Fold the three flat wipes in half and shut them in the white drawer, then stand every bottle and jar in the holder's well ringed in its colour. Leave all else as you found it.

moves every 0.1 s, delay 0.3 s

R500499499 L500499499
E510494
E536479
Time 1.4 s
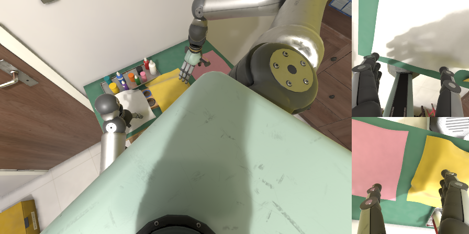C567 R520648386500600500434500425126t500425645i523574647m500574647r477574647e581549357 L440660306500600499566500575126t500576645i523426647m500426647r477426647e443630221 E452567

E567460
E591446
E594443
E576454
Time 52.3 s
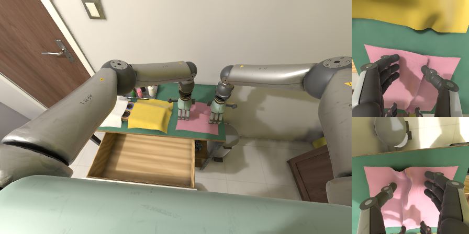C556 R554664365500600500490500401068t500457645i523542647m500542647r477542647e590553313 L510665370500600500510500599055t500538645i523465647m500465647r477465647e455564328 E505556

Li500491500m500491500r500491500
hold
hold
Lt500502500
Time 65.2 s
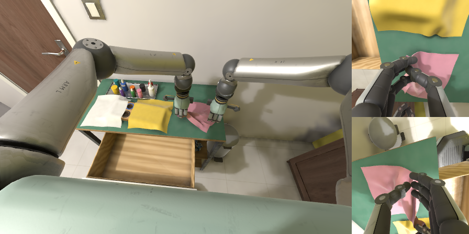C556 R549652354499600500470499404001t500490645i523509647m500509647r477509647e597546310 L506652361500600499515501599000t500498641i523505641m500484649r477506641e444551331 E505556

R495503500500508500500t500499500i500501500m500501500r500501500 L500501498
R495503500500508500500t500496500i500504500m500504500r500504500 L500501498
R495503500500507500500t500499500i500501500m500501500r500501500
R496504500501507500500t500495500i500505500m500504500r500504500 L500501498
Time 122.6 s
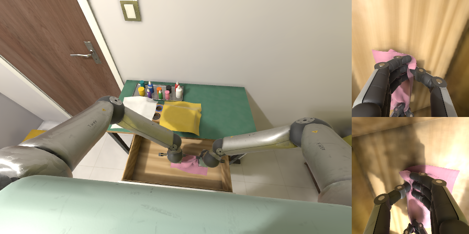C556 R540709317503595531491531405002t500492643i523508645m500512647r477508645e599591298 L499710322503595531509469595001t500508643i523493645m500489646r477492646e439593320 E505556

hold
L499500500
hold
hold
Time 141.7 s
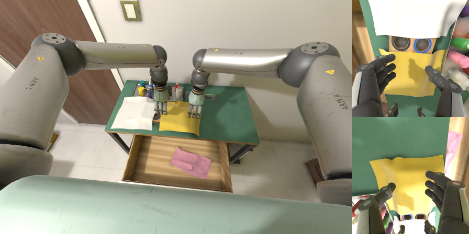C556 R523647365500600499485499401065t500458645i523541647m500541647r477541647e573547318 L480649371500600499515501599065t500542645i523460647m500460647r477460647e424548329 E505556

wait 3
R501500498
L500499499
hold
R500499499
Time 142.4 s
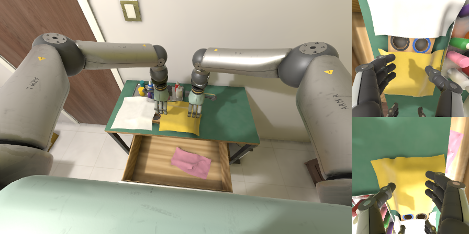C556 R523647365500600500485499401065t500458645i523541647m500541647r477541647e573547319 L480649371500600500515500599065t500542645i523459647m500460647r477460647e425548329 E505556

hold
R503500501501499499500
R509503505
R515505510501499499500
R519506512501498499500
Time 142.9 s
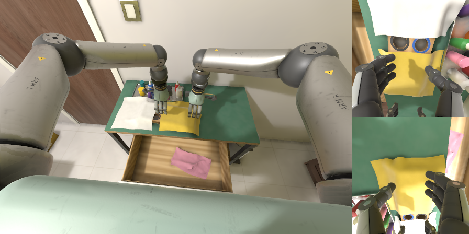C556 R524648366500600500485500401065t500458645i523541647m500541647r477541647e573547319 L480649371500600500515500599065t500542645i523459647m500460647r477460647e425548329 E505556

R520507514502497499500
R520507514502498499500
R518508511502498499500
R513508508
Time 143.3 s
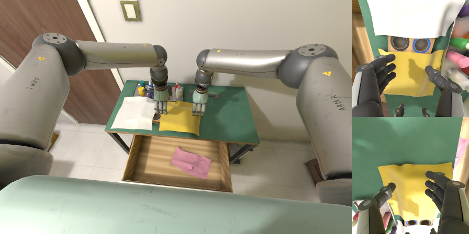C556 R531651371501600502488502401065t500458645i523541647m500541647r477541647e574549318 L480649371500600500515500599065t500542645i523459647m500460647r477460647e425548329 E505556

R508509505501499499500
R504510502
R502511500
R501512499
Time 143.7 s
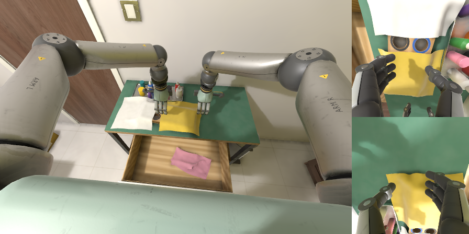C556 R537655376503600503490503401065t500458645i523541647m500541647r477541647e574551318 L480649371500600500515500599065t500542645i523459647m500460647r477460647e425548329 E505556

R501513499
R501513499
R501511499
R501509499
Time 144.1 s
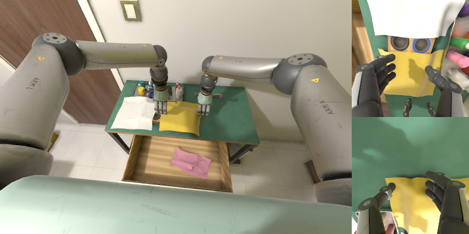C556 R538660376503600503490504401065t500458645i523541647m500541647r477541647e573554318 L480649371500600500515500599065t500542645i523459647m500460647r477460647e425548329 E505556

R500507499
R500505499
R500504499
R500503498
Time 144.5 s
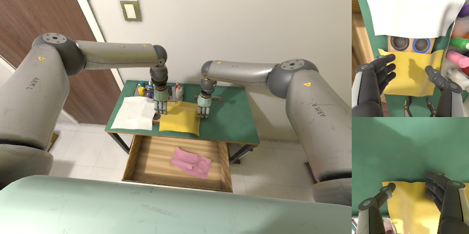C556 R538665376503600503491504401065t500458645i523541647m500541647r477541647e571558318 L480649371500600500515500599065t500542645i523459647m500460647r477460647e425548329 E505556

R500502498
R500502498
hold
hold
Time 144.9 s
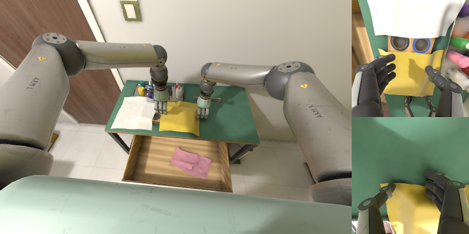C556 R538667376503600503490504401065t500458645i523541647m500541647r477541646e571559318 L480649371500600500515500599065t500542645i523460647m500460647r477460647e425548329 E505556

R500501499
hold
Rr500501501
R501501498
R503501498e497500502
R505501498
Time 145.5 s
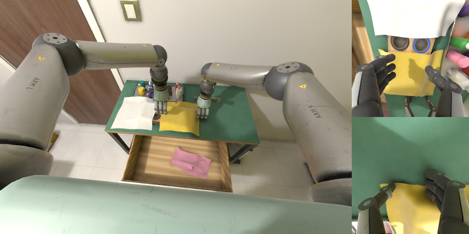C556 R538667377503600503490503401065t500458645i523541647m500541647r477541646e570559319 L480649371500600500515500599065t500542645i523459647m500460647r477460647e425548330 E505556

R507501498
R509501498
R510501498
R511501498r500502500
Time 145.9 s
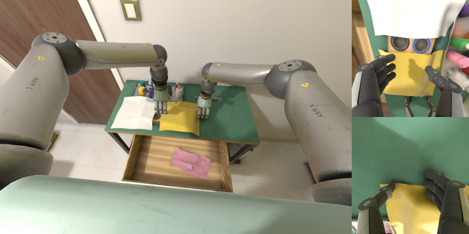C556 R539666376502600503490503401065t500458645i523541647m500541647r477541647e572558319 L480648371500600500515500599065t500542645i523459647m500460647r477460647e425547330 E505556

R511501498
R510501497
R509501497r500501501
R509501498
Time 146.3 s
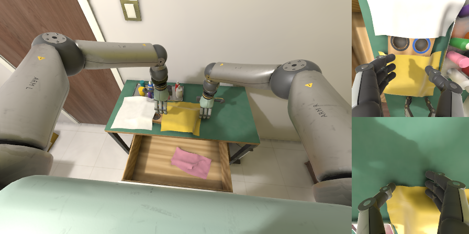C556 R542666376502600503490503401065t500458645i523541647m500541647r477541646e574557318 L480648371500600500515500599065t500542645i523459647m500460647r477460647e425547330 E505556

R509501498
R509501498500500499500
R507501498
R505501498
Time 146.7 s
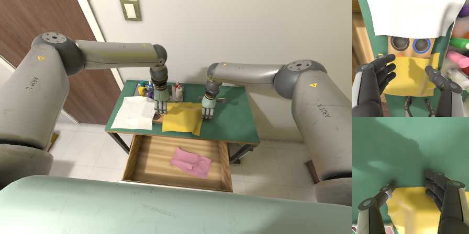C556 R545666376502600503490503401065t500458645i523541647m500541647r477542647e576557318 L480648371500600500515500599065t500542645i523459647m500460647r477460647e425547330 E505556

hold
hold
Rr500500501
hold
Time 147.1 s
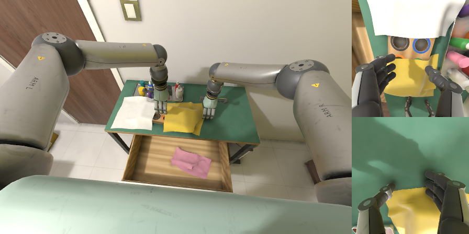C556 R546666376502600503490503401065t500458645i523541647m500541647r477542647e577557318 L480648371500600500515500599065t500542645i523459647m500460647r477460647e425547330 E505556

R503499498r500499500 L502499499
R503495498 L505500499
R502490498 L509500498
R500487497 L510500498
R499488496 L509500498
R497490496 L509501498e513499501
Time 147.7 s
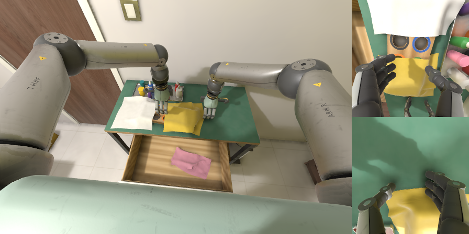C556 R547665375503600503490503401065t500458645i523541647m500541647r477541647e577556317 L481649371500600500515500599065t500542645i523459647m500460647r477460647e425547330 E505556

R494493494 L508501499e512500501
R491494491499501501500 L508501500501501500500
R489493490 L508502499
R488493489499501501500 L508501499500501500500
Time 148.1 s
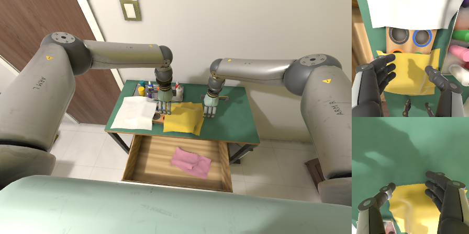C556 R546661374503600503490504401065t500458645i523541647m500541647r477541647e579553317 L486649371500600500515500599065t500542645i523459647m500460647r477460647e429547330 E505556

R488495489499500501500 L508501499500502500500
R488496489498500501500 L507501499
R490496491499501501500 L506501499500501500500
R491496493499501501500 L505501499
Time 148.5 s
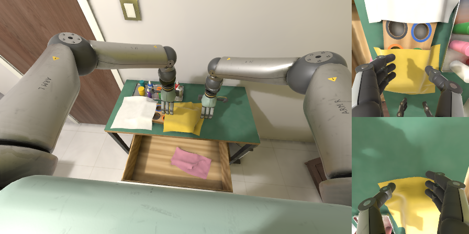C556 R540658370501600502489502401065t500458645i523541647m500541647r477541647e580551317 L490650371500600500517500598065t500542645i523459647m500460647r477460647e434548331 E505556

R495497495
hold
R499499498
L500499499
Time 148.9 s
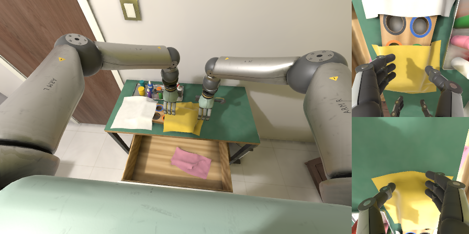C556 R537657367500600500488500401065t500458645i523541647m500541647r477541647e580551317 L492650371500600500518500598065t500542645i523459647m500460647r477460647e436549331 E505556

hold
R499501498 L500501498
R498503498 L499503497
R497504499500499500500 L497506496
R496505499 L496508495499499500500
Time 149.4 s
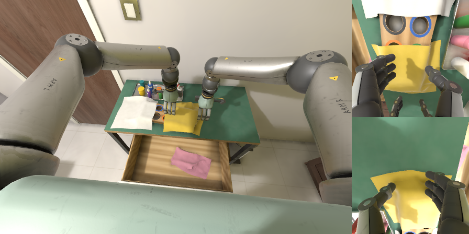C556 R537657367500600500488500401065t500458645i523541647m500541647r477541647e580551317 L492650371500600500518500598065t500542645i523460647m500460647r477460647e436549331 E505556

R496506498 L497509495
R496506498500499500500 L497509495
R497506499 L497508496
R498506499 L498507497500499500500
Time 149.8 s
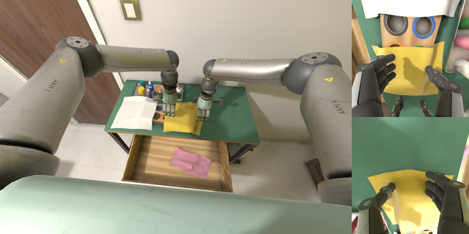C556 R535659367500600500489500401065t500458645i523541647m500541647r477541647e578552317 L491654370500600499517501598065t500542645i523459647m500460647r477460647e435550331 E505556

R498505498 L499506497
R499504499 L500504498
R499503499 L500502499
R499503499 L500502499
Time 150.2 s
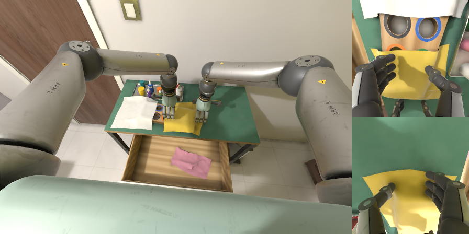C556 R534662366500600499490499401065t500458645i523541647m500541647r477541647e576555318 L490658369500600499517501599065t500542645i523460647m500460647r477460647e435553330 E505556

R500504499 L500502498
R500504499 L500501499
R499503498 L500501499
R499502498 L500501499
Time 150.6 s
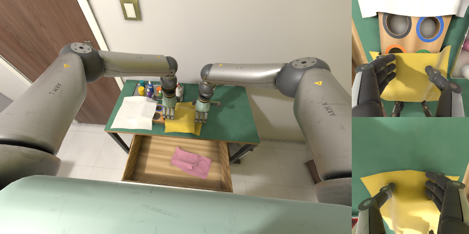C556 R534664367500600500490500401065t500458645i523541647m500541647r477541647e576556318 L490659368500600499517501599065t500542645i523459647m500460647r477460647e435554330 E505556

R500502499 L500501498
R500502499 L500501498
R500502499
L499500499
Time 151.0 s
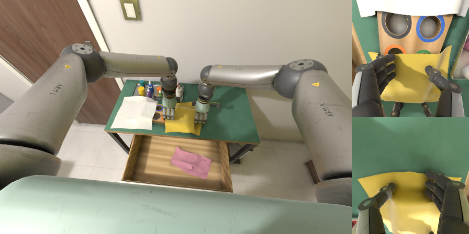C556 R534666366500600500490500400065t500458645i523541647m500541647r477541647e575557318 L490660369500600499517501599065t500542645i523459647m500460647r477460647e435554330 E505556

R500501499
hold
L500500499
hold
hold
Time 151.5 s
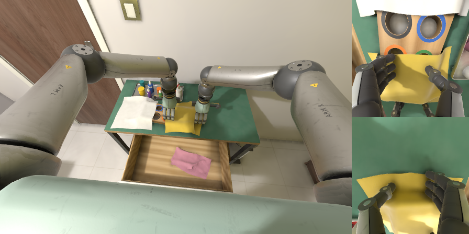C556 R533667367500600500490500401066t500458645i523541647m500541647r477541647e575558318 L490660369500600499517501599065t500542645i523459647m500460647r477460647e435555331 E505556

Rt500499500 Lm500499500
Rt500501500i500498500m500498500r500498500 Lt500499500i500501500m500501500r500501500
Rt500503500r500499500 Lt500497500i500502500r500502500
Rt500506500i500497500m500497500r500497500 L500501499t500493499i500503500m500503500r500503500
Rt500509500i500496500m500495500r500495500 Lt500491499i500504500m500505500r500504500
Rt500508499 Li500504500r500504500
Ri500497500m500495500 Li500504500m500505500r500504500
Ri500497500m500495500r500496500 Lm500504500
Rt500501500r500496500 Lt500499500i500503500m500504500r500503500
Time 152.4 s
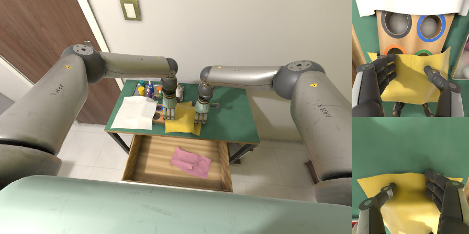C556 R533667367500600500490500400060t500462645i523537647m500540647r477539647e575558318 L490660369500600499517501599058t500537644i523463647m500461647r477463647e435555331 E505556

hold
hold
hold
Rt500498501i500501500m500497500r500497500 Lt500502501i500499500m500501500r500499500
Rt500497501i500502500m500498500r500499500 Lt500504501i500497500m500499500r500498500
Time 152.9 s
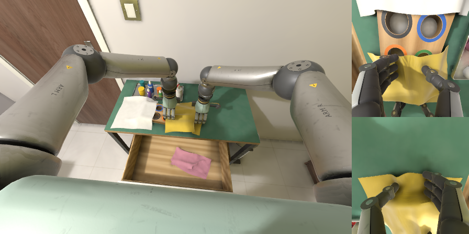C556 R533667367500600499490499400055t500465644i523534647m500538647r477538647e575558318 L490660369500600499517501599051t500534644i523467647m500465647r477466647e436555331 E505556

Rt500496501i500503500m500499500 Li500496500m500498500r500497500
Rt500496500 Lt500504500i500497500
Rt500495500 Lt500505500m500497500
Rt500495500
Rt500495500m500498500 Lt500504500r500499500
Rt500500501i500498500m500497500r500497500 Lt500501500m500499500r500501500
Rt500502500i500499500m500499500r500498500 Lt500496500i500502500m500502500r500502500
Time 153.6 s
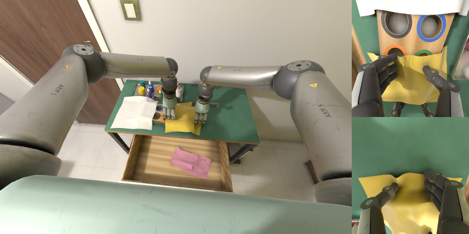C556 R533667367500600499490499400057t500464645i523537647m500538647r477538647e575558318 L490660369500600499517501599055t500537645i523463647m500464646r477464647e435555331 E505556

Rt500506500i500497500m500497500r500497500 Lt500492500i500504500m500504500r500504500
Rt500509499i500496500m500496500r500496500 Lt500491499m500504500
Rm500495500 Lt500492499i500504500m500504500r500504500
Rt500508499i500496499m500494499r500494499 Lt500493499i500504500m500505500r500504500
Rt500506499i500496499m500493499r500493499 Lt500494499i500505499r500505499
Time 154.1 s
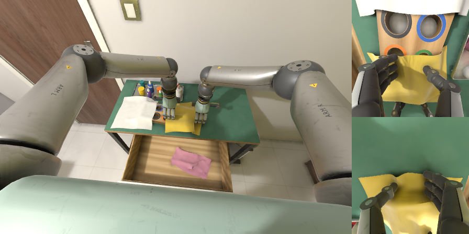C556 R533667367500600499490499400057t500463645i523535647m500538647r477538647e575558318 L490660369500600499517501599053t500536645i523465647m500465646r477466647e435555331 E505556

Rt500505499i500496499m500493499r500493499 Lm500505499r500505499
Rt500505499i500496500m500494500r500493499 Lt500495500i500504500m500505500r500505500
Rm500496500 L499500499i500503500r500504500
Rt500504500i500497500m500496500r500493500 Lt500496500i500504500m500504500
